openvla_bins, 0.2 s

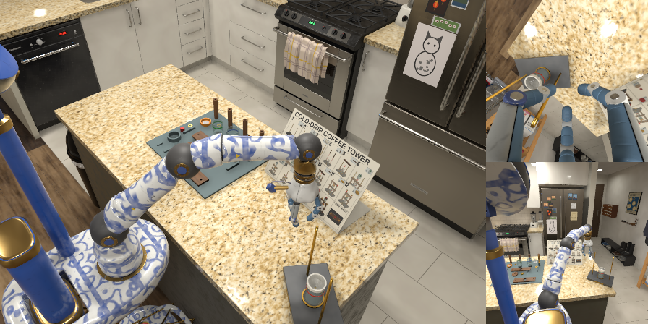R 169 163 1149, 1 80 60, 49 -52 69, 40, tips 0 -28 146, 24 14 146, -24 14 147. Base. Camera 1163, 0 -73 -68

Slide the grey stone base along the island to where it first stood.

139 146 152 92 158 143 71 128 128 128 128 128 128 128 128 128 128 128 128
